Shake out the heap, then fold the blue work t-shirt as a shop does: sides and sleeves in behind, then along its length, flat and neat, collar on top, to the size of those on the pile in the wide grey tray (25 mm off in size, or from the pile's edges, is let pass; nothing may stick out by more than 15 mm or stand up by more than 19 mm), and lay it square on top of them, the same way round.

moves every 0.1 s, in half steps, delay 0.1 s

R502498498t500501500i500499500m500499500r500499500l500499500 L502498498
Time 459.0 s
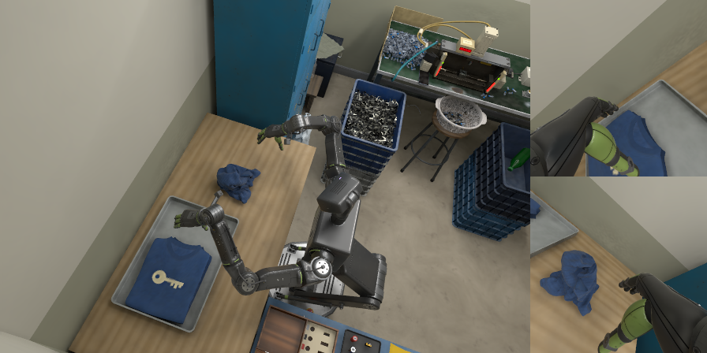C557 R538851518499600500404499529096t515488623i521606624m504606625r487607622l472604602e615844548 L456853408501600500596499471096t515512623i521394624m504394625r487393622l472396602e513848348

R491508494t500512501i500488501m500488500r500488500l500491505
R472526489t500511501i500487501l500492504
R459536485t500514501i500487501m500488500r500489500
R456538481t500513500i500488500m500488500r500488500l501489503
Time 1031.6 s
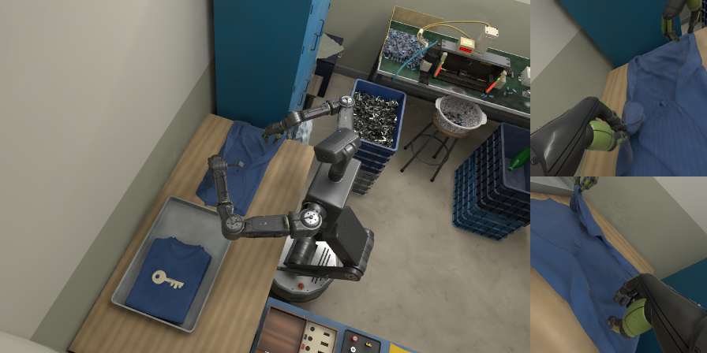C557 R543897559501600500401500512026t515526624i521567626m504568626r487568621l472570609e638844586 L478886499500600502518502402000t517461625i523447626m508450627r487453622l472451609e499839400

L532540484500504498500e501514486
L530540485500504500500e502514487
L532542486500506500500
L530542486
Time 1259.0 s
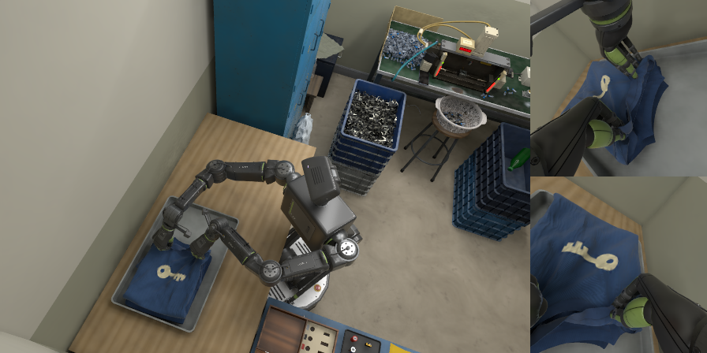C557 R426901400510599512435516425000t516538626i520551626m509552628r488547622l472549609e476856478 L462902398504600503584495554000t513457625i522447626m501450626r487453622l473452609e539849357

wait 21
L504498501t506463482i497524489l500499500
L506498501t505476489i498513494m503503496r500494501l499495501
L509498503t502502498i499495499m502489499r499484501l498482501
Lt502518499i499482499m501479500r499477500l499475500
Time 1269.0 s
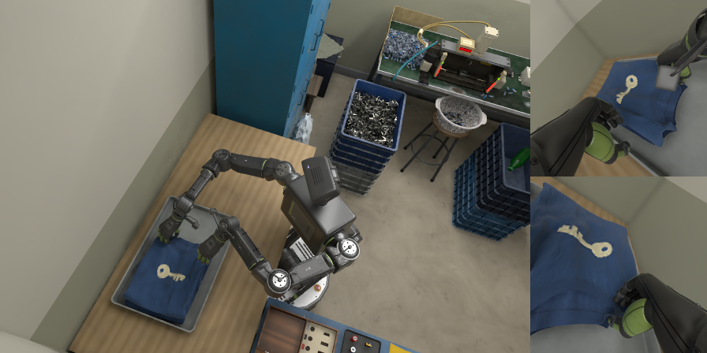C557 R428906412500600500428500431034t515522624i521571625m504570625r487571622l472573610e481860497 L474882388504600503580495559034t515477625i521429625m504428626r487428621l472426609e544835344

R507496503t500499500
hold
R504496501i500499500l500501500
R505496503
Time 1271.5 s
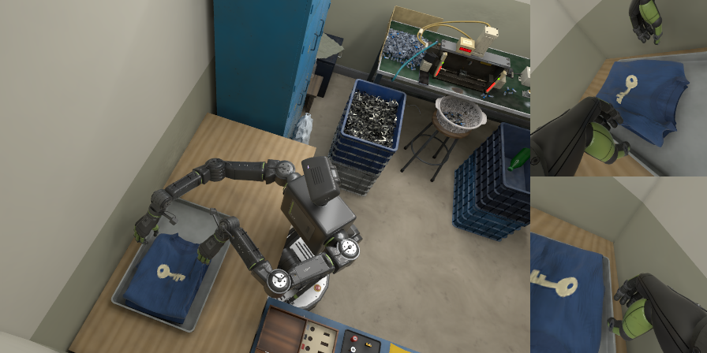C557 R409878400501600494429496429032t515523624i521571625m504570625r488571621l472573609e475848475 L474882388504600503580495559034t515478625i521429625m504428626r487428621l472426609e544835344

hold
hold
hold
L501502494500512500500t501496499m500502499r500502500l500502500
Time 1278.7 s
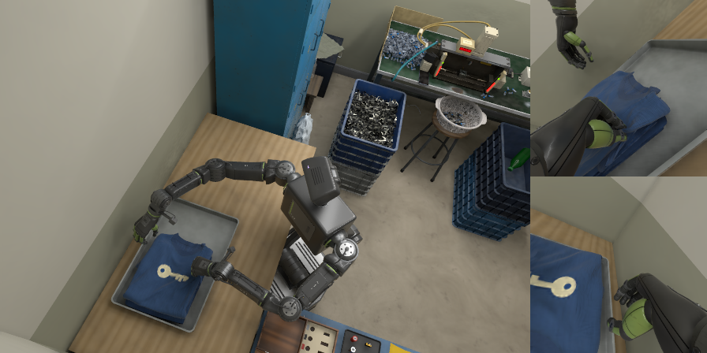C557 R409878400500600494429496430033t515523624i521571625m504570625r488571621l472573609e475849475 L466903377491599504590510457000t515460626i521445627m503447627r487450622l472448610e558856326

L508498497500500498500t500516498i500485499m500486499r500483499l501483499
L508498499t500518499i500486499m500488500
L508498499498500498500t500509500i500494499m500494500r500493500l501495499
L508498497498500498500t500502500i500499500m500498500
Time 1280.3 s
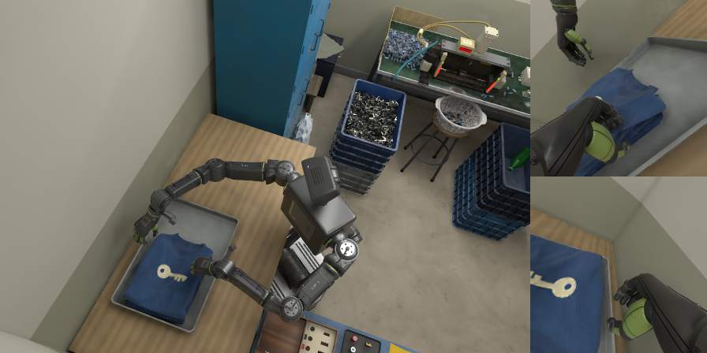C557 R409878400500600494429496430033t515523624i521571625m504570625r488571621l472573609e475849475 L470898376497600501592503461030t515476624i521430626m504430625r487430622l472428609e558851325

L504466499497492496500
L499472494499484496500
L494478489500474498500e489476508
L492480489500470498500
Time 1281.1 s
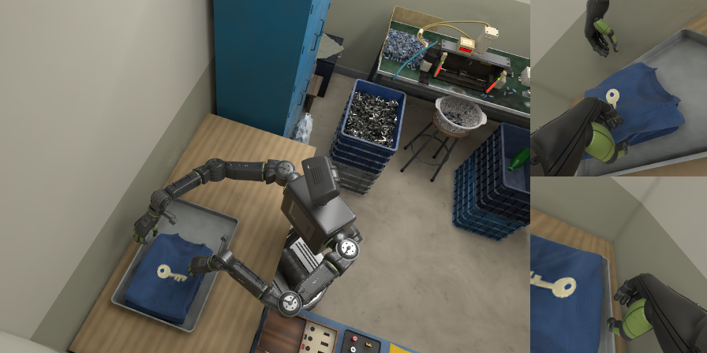C557 R409878400500600494429496430033t515523624i521571625m504570625r488571621l472573609e475848475 L467888372502600500600498493030t515476624i521430626m504430625r487430622l472428609e554842328

L494482489500470500500
L492480487502470498500
L492480487502468498500
L492482489500468498500
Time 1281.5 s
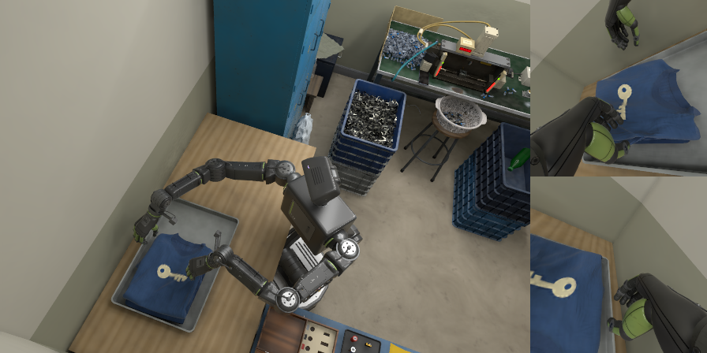C557 R409878400500600494429496430033t515523624i521571625m504570625r488571621l472573609e475848475 L465885370503600501599497516030t515476624i521430626m504430625r487430622l472428609e552840331

L492482489500470498500
L492482489500470498500
L494482489500472498500e486482523
L499488494500482500500e489486516
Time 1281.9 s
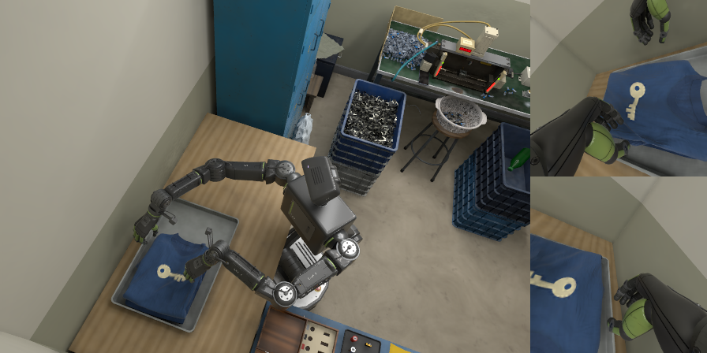C557 R409878400500600494429496430033t515523624i521571625m504570625r488571621l472573609e475848475 L462881368504600502592495539030t515476624i521430626m504430625r487430622l472428609e549836335

L502494498
hold
hold
R502508465496498509500t500488500i500512500m500512500r500513500l500512500
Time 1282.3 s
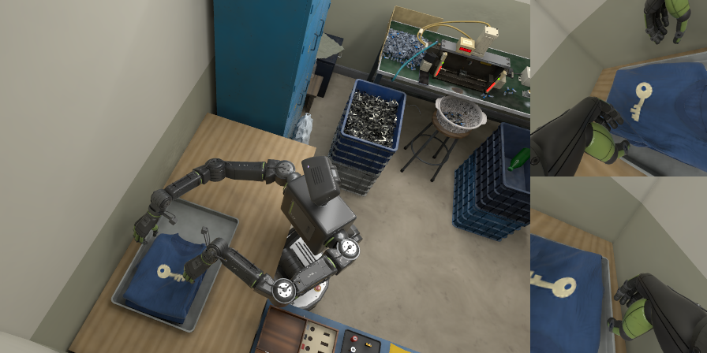C557 R409878400500600494429496430033t515523624i521571625m504570625r488571621l472573609e475848475 L462880367504600502590495544030t515476624i521430626m504430625r487430622l472428609e548836336

R501522429489494516500t500486500i500514500m500514500l501511500
R504530412487492517500r500512500e500522455
R501528414487494517500l500504500e504520457
R501526416485494517500
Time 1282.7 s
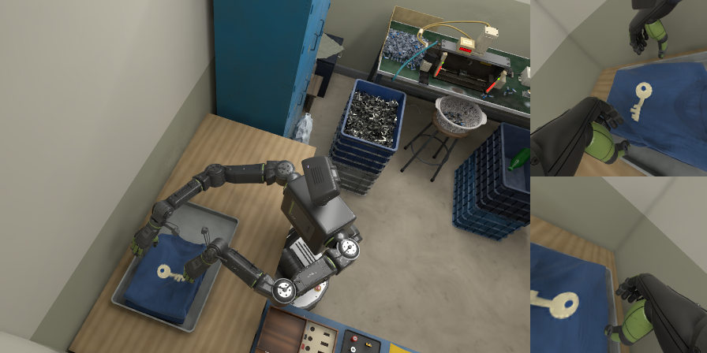C557 R408884383490598485434482427059t515510624i521584625m504584625r488584621l473585609e476853468 L462881367504600502590495543030t515476624i521430626m504430625r487430622l472428609e548836336

R504528418485494517500l500502500
R502528418487496519500l500501500
R502526420487496517500
R503514451492496512500
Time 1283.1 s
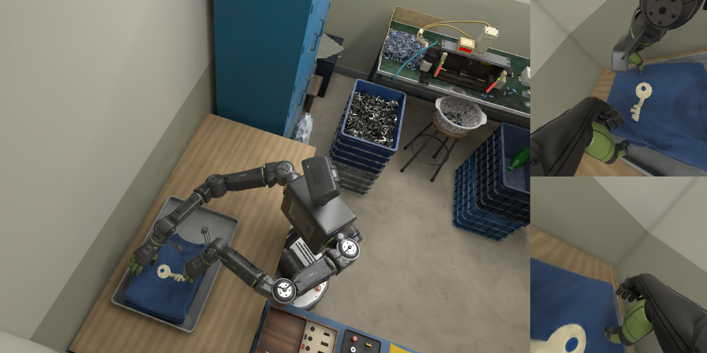C557 R408891365479594474440467428060t515509624i521584625m504584625r488585621l473587609e478858456 L462880367504600502590495543030t515476624i521430626m504430625r487430622l472428609e548836336

R503502485
hold
hold
hold
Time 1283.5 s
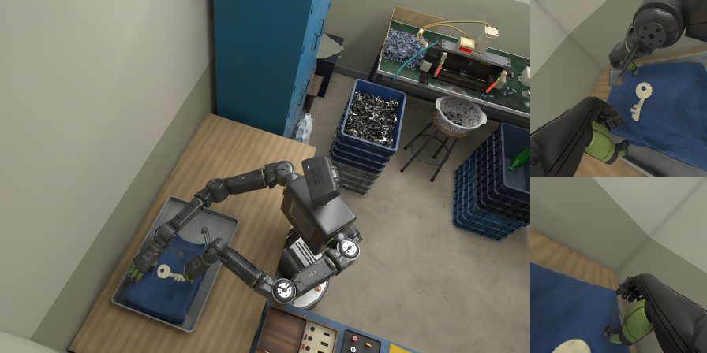C557 R407891363477593473441464428060t515509624i521584625m504584625r488585621l473587609e478859455 L462880367504600502590495543030t515476624i521430626m504430625r487430622l472428609e548836336

hold
Rt505502501i500504500m500501500
Rt529517500i501516498m500512501r499504500
Rt551541487i503540488m500536498r498520499l497506498
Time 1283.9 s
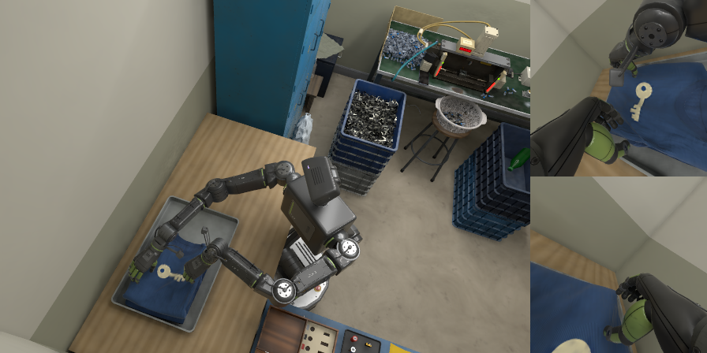C557 R407891363477593473441464428061t524513625i521590625m504587626r488586621l473587609e478859455 L462880367504600502590495543030t515476624i521430626m504430625r487430622l472428609e548836336

Rt550563469i504545480m500550490r497541491l493517493
Rt521572455i504537477m501548481r496546484l490530482
Rt492558460i503520483m501533479r497533483l491528479
Rt483533477i502510490
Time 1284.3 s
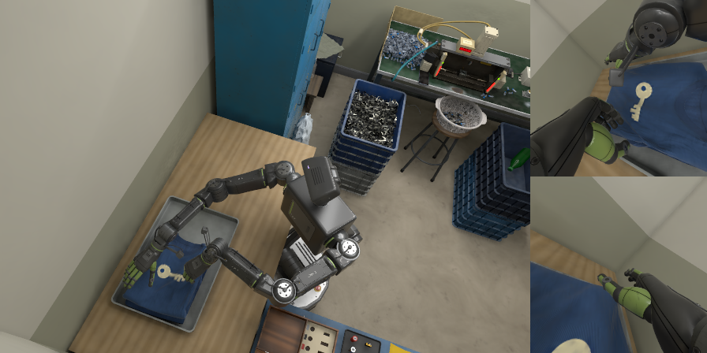C557 R407891363477593473441464428037t571590583i526638602m504645610r483635608l463615594e478859455 L462880367504600502590495543030t515476624i521430626m504430625r487430622l472428609e548836336

Rt488512492m500508492r499508492
Rt493504499i500502498r499507493l499503497
R503520495498500500500i500502499
R502560487494500503500t497501501
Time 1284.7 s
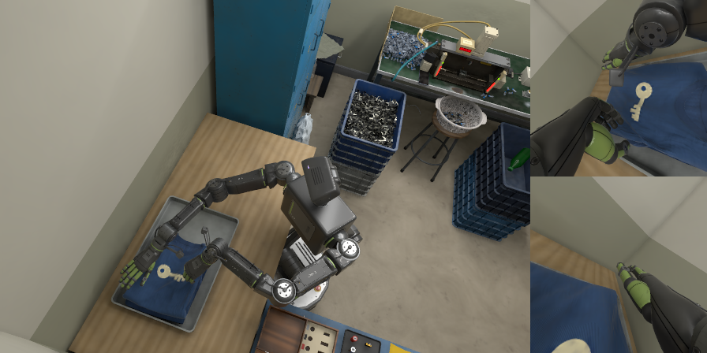C557 R407893363477593472441464428030t557603575i527643597m505653602r482644598l460623585e479860454 L462880367504600502590495543030t515476624i521430626m504430625r487430622l472428609e548836336

R503590483493500505500t499501500l500500499
R503596481493500505500l500499500
R504574487495500505500l500500499
R505532495i500500499
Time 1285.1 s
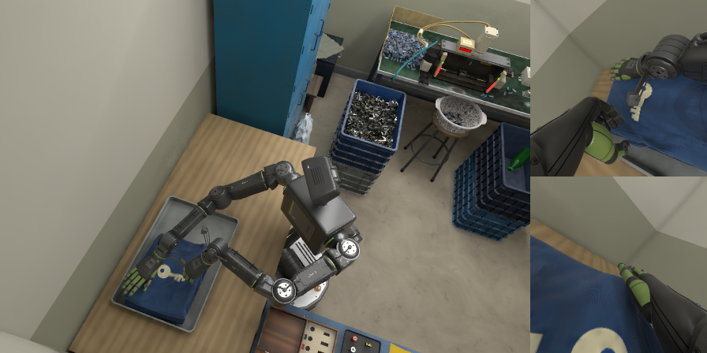C557 R407912359474591468442459430030t556604575i527644597m505653602r482645598l460622585e483869448 L462881367504600502590495543030t515476624i521430626m504430625r487430622l472428609e548836336

hold
Ri500500499
Ri500500501
Ri500500501
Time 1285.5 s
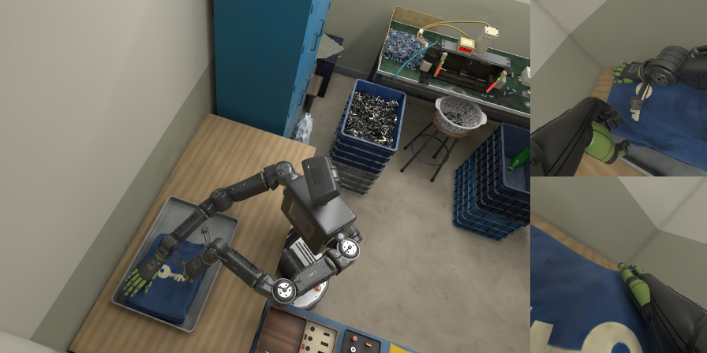C557 R407913359474591467443458430030t556604575i527644596m505653602r482645598l460623585e483869448 L462880367504600502590495543030t515476624i521430626m504430625r487430622l472428609e548836336

R504498499
R506502499
R506506501l500500501
R504508501
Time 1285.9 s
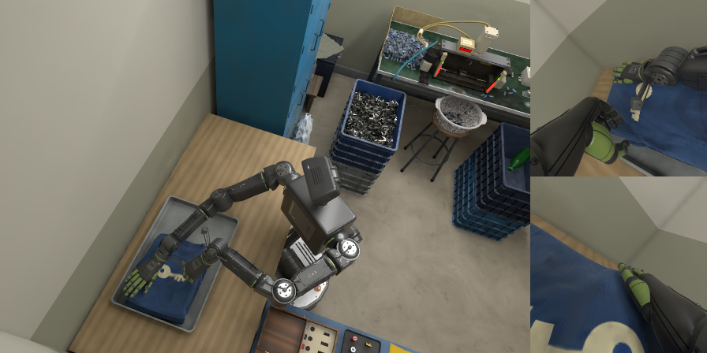C557 R407914359474591467443458430030t556604575i527643597m505653602r482645598l460623585e484869448 L462880367504600502590495543030t515476624i521430626m504430625r487430622l472428609e548836336

R504506501
R506506501
R506508501
R504508499
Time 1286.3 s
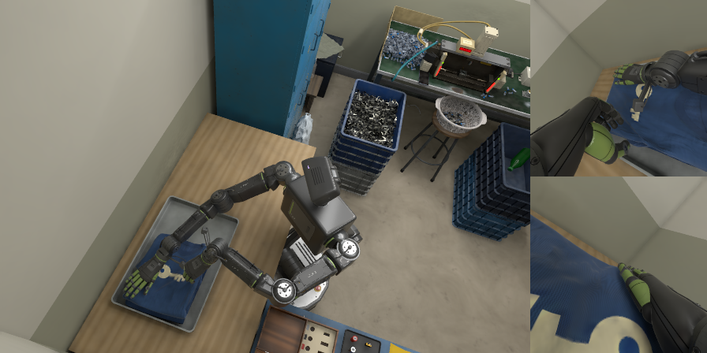C557 R407916359474591467442458430030t556604575i527643597m505653602r482645598l460623586e484870446 L462880367504600502590495543030t515476624i521430626m504430625r487430622l472428609e548836336

R504508499
R506508501
R506508501
R504508501
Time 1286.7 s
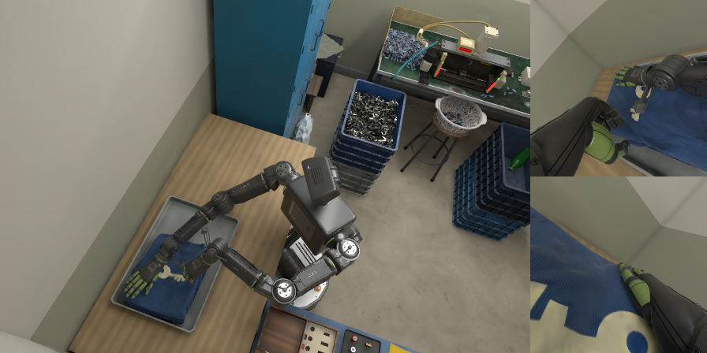C557 R407919358474591467443458430030t556604575i527643597m505653602r482645598l460623586e485871445 L462880367504600502590495543030t515476624i521430626m504430625r487430622l472428609e548836336

R506508501
R506508501
R506508501
R506508501i500500499
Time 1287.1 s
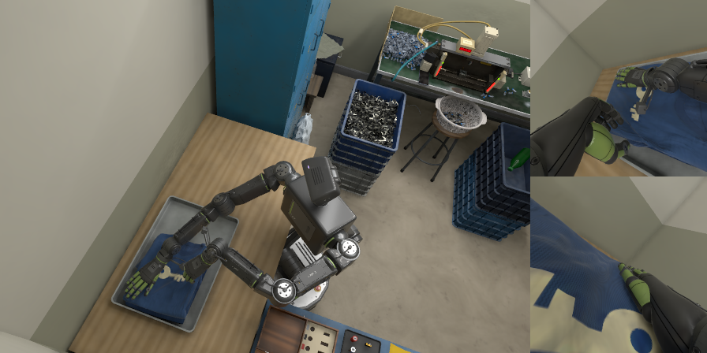C557 R407921358474591467443458430030t556604575i527644597m505654601r482645598l460623586e486872443 L462880367504600502590495543030t515476624i521430626m504430625r487430622l472428609e548836336

R505510503i500500499
R505510503i500500498m500499502
R506510501i500500499
R507510503i500500499m499499502
